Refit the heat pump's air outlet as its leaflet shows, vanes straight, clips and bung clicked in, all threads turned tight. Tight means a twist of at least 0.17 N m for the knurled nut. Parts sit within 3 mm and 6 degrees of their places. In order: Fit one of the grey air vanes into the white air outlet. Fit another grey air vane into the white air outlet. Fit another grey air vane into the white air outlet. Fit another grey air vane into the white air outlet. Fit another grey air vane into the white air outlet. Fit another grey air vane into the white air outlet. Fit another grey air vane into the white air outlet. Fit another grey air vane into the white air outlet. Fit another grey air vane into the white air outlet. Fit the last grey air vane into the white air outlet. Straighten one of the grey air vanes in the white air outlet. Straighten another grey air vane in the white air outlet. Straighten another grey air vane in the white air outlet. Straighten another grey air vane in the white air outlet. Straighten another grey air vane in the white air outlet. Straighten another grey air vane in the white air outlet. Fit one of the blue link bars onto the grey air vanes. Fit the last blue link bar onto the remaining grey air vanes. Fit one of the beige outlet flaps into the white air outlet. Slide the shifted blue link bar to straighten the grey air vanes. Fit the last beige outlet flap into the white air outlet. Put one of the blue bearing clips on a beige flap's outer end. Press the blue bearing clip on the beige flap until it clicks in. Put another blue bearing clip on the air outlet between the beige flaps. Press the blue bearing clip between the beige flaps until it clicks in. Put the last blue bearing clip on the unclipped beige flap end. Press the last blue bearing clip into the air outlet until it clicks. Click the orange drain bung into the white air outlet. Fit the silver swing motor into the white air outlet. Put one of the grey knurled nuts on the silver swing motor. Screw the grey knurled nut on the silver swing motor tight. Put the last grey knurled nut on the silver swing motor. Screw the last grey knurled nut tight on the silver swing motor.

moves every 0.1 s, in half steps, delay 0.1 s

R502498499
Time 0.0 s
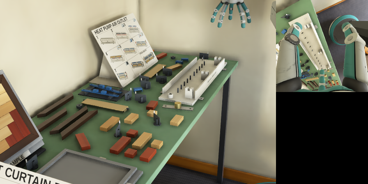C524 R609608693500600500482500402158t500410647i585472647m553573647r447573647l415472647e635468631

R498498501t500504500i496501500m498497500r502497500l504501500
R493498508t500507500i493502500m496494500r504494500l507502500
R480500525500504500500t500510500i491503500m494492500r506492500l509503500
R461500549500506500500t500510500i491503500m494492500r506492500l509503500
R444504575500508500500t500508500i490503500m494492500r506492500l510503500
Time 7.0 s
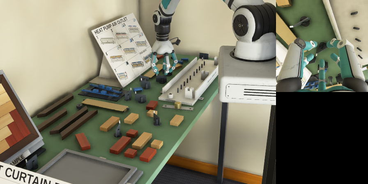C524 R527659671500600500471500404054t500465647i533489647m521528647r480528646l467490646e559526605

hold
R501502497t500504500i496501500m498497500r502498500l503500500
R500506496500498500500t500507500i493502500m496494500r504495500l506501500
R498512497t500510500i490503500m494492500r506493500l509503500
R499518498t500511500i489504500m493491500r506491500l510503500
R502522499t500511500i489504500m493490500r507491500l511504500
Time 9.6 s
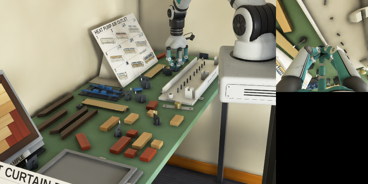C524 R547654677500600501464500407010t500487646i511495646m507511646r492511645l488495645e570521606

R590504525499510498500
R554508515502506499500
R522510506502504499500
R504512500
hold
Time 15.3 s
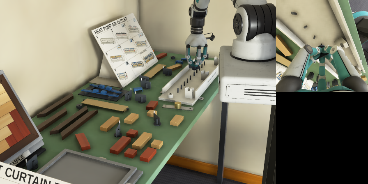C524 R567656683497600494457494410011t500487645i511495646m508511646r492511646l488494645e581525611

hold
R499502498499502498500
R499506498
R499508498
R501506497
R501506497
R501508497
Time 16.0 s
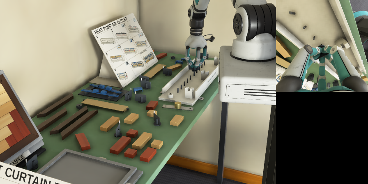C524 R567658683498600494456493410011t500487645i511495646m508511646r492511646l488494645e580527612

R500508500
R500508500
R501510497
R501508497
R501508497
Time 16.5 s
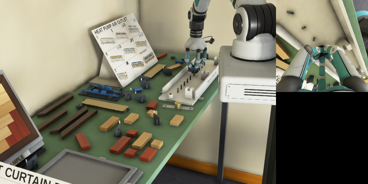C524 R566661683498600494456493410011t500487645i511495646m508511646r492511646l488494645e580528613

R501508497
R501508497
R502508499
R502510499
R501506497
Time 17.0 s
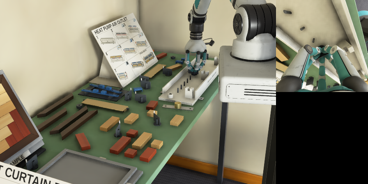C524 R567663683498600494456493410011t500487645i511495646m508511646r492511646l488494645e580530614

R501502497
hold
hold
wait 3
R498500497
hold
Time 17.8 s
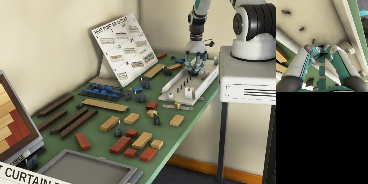C524 R566664683498600494456494410011t500487645i511495646m508511646r492511645l488494645e580530614

hold
Rt500501500
R501496497t500495501i504500500m502502500r498502500l495501501
R501488497t500485501i514497501m508511501r492511501l486498502
R498478497t500480501i521495501m512517501r488516502l480496502
R498462497t500483500i520495501r489515501l481495501
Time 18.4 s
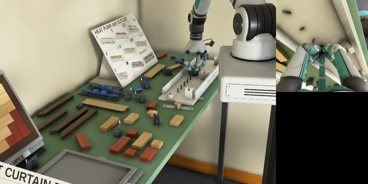C524 R566662683498600494456493410033t500474647i522492646m514519646r486519646l477492646e580529614

R496452493500502500500t500491500l488497500
R486464476500506500500i505499500r497504500l495499500
R473482453500512500500l499500500
R456492426499520498500
R441496404501526497500
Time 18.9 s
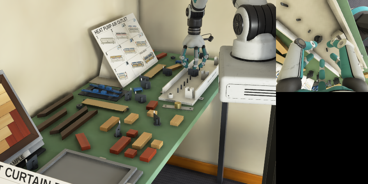C524 R562655676497600494450494413053t500465647i534489647m520528647r480528647l466489647e579522609

R435498392501528497500
R432498387499530498500
R432498387499532498500
R433498386502530499500
R433498386500530500500
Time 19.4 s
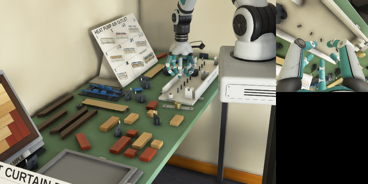C524 R542655644499600496426496432053t500465647i534489647m520528647r480528647l466489647e567509593

R432498387499530498500
R433498389499532498500
R432498387500532500500
R433498386500530500500
R432498387500530500500
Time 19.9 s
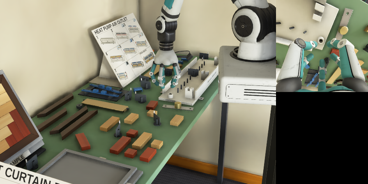C524 R523655613499600497410498456053t500465647i534489647m520528647r480528647l466489647e557503578

R433500389500530500500
R433500389500532500500
R433498389500532500500
R433498389500530500500
R433498389498530501500
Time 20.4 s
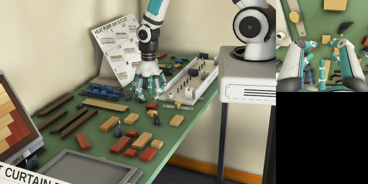C524 R507655586500600499402500481053t500465647i534489647m520528647r480528647l466489647e548502566

R431498390498530501500
R431498390500530500500
R431498390500530500500
R437498396498530501500
R443500408498526501500
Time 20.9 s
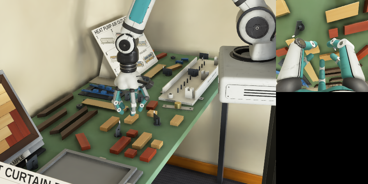C524 R488655556500600500400500509053t500465647i534489647m520528647r480528647l466489647e539503549

R459504436498518501500
R475510464498510501500
R488514486498506501500
R496514497
hold
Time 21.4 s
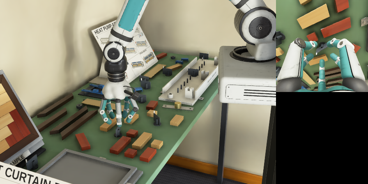C524 R480658543500600500402500522053t500465647i534489647m520528647r480528647l466489647e533508541

hold
R503498501
hold
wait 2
R503498505
R504498507
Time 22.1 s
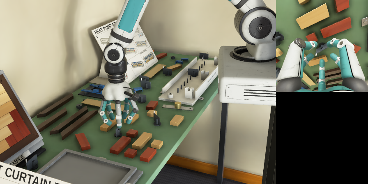C524 R480658543500600500402500521053t500465647i534489647m520528647r480528647l466489647e533508541

hold
hold
hold
R500502500t500503500i497501500m498497500r502498500l503501500
R500506500t500506500i494502500m496494500r504495500l506502500
R501512502502502499500t500509500i491503500m494492500r505492500l509503500
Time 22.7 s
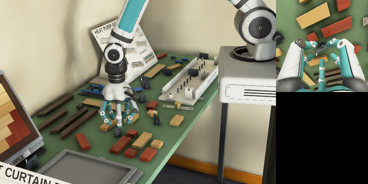C524 R480659544500600500402500521051t500467647i532490647m519527647r481527647l468490647e532508541

R501518502t500510500i489503500m493491500r506491500l510503500
R501522502t500511500i489504500m493490500r507490500l511503500
R501522502t500511500i488504500m493490499r507490500l511503500
R503520501t500508500m496494499r504495500l511503500
R503512501i494502499m497495499r504495499l506502499
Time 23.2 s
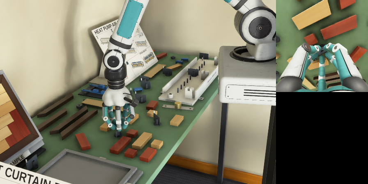C524 R480665544500600500403500522017t500484647i516495647m509513647r490514647l484494647e528512541

R503506501t500502499i497501498m498497499r502497498
Rt500504497i493502496m495494496r505493496l505502496
Rt500507495i489504493m493490493r507490493l510504493
Rt500509495i486505492m491488491r509488492l513505492
Rt500505498i492504496m495492495r505492495l507504496
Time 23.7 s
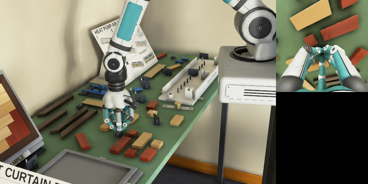C524 R480666544500600500403500522007t500489644i510495644m506509645r494510645l490495644e528513541

Rt500499501i500501500m499498499r500499499l499501500
hold
Rt500499500i500502499m499498499
Ri500502499r501498499
Ri499502499
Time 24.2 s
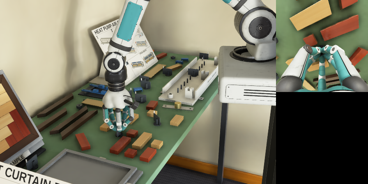C524 R480666544500600500403500522010t500487645i511495645m507510646r493511645l488495645e528513541

hold
Rl501502500
R504490503
R505480504
R515460522498492501500
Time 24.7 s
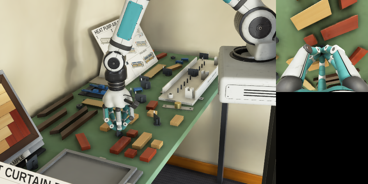C524 R480665544500600500403500522010t500487645i511495645m507510646r493511645l488495645e528512541

R530440545500484500500
R548442574500476500500
R566460596500466500500
R574480610500460500500
R577492615500458500500
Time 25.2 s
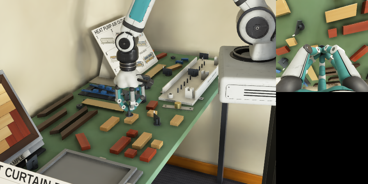C524 R494653565499600500400499497010t500487645i511495645m507510646r493511645l489495645e543501552

R579498616502458499500
R579498616502458499500
R578500617502458499500
R579500619502458499500
R580500618502458499500
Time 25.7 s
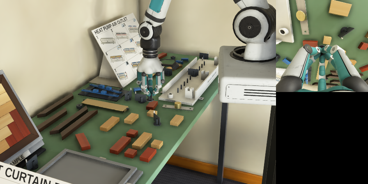C524 R514652596499600499409499459010t500487645i511495645m507510646r493511645l489495645e553500568

R579500616502458499500
R579500616502458499500
R578500617502458499500
R579500619502458499500
R578500617502458499500
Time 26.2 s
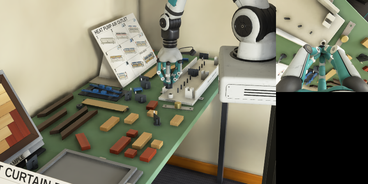C524 R535652627499600499431499427010t500487645i511495645m507510646r493511645l489495645e564503583

R575500612503460498500
R570500603503464498500
R554502580502472499500
R534508552502482499500
R516512525502490499500
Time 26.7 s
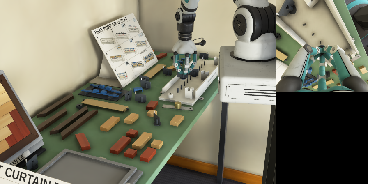C524 R551653651500600500455499411010t500487645i511495645m507510646r493511645l489495645e572508595

R507512508
R500510500
hold
hold
R501498497
hold
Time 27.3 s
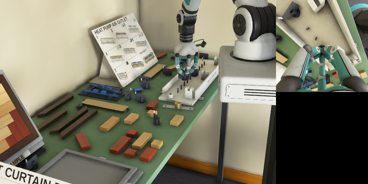C524 R552656652500600500456500410010t500487645i511495645m507510646r493511645l489495645e572510596

hold
R501498497
R500498496
R500498496
hold
hold
hold
hold
hold
R501498497
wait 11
R501500497498500501500
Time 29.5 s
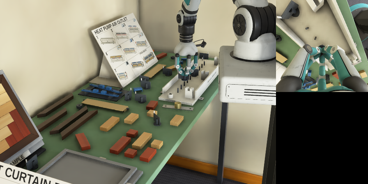C524 R551656651500600500456500410010t500487645i511495645m507510646r493511645l489495645e572510596

R501504497497500502500
R501504497497500502500
R501506497497500502500
R501506497
R501508497
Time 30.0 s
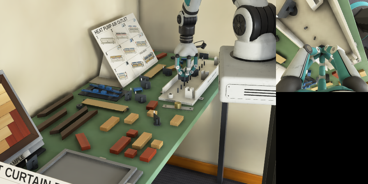C524 R551657651498600497456497410010t500487645i511495645m507510646r493511645l489495645e572511598

R500508500
R500508500
R501508497
R501508497
R501508497
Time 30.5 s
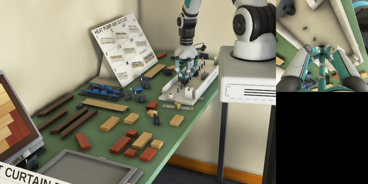C524 R551660651498600497456497410010t500487645i511495645m507510646r493511645l489495645e571513599

R502508499
R502508499
R502508499
R501508497
R501506497
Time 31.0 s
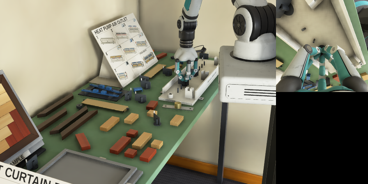C524 R551662651498600497456497410010t500487645i511495645m507510646r493511645l489495645e571514600

hold
R501500497
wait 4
R501496497t500495501i505500501m502502500r498502500l495500500
R501488497t500485502i515497502m509511501r491511501l485497501
R499476498t500480502i521495502m513517501r487516502l479495502
R496456497t500484501i518495501r489515501
